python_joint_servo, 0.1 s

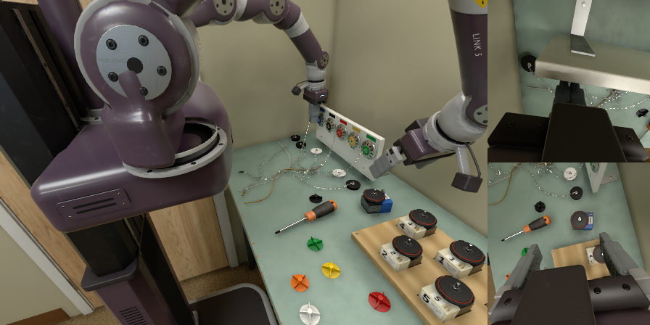R joints 9 42 37 73 51 45 -137, 493 -129 206, 3 55 -83, 100 -6 0, 94. L joints 17 72 12 55 0 42 -17, 552 344 128, -2 0 -100, 1 -100 0, 5. Torso joints 876. Base. Camera 92 -475 528, 16 83 -53, 96 -25 -11
right.servo_j([0.150, 0.734, 0.641, 1.267, 0.893, 0.785, -2.397])
right.gripper.move(0.094)
left.servo_j([0.305, 1.250, 0.213, 0.954, -0.003, 0.741, -0.292])
left.gripper.move(0.005)
torso.move(0.876)
base.move(0.000, 0.000, 0.000)

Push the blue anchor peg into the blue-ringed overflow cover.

right.servo_j([0.150, 0.735, 0.640, 1.266, 0.893, 0.785, -2.396])
left.servo_j([0.304, 1.259, 0.205, 0.942, -0.003, 0.749, -0.291])
left.gripper.move(0.000)
